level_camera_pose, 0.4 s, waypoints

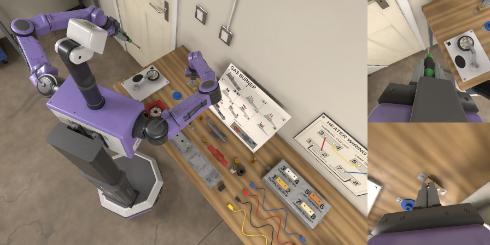R 131 1203 892, 0 100 0, 100 0 -3, 7. L -285 1039 1079, 54 82 20, 12 15 -98, 25. Base. Camera 1250, 6 89 45, 100 -7 0
R533801473500600500600500497007 L429760520554582520512515402025 B500500500

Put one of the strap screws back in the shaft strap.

R524787474500600500572500569004 L429760520554582520512516402009
